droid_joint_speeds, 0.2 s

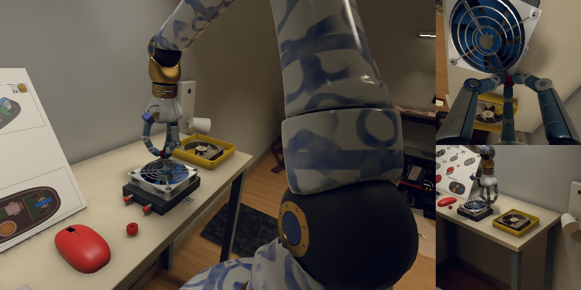R joints 58 28 24 101 -14 54 -6, 417 -292 74, -1 -1 -100, 93 -37 0, 14, tips 0 -14 146, 14 8 145, -12 7 146. Torso joints 423. Base. Camera 132 204 342, 25 -89 -38, -94 -31 11

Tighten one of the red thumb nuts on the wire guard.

[-0.42, -0.08, -0.55, 0.00, 0.31, -0.04, 1.99, 1.00, 0.000, 0.000, 0.000, 0.000, 0.000, 0.000, 0.000, 0.000, 0.000, 0.000, 0.000, 0.000, 0.00]
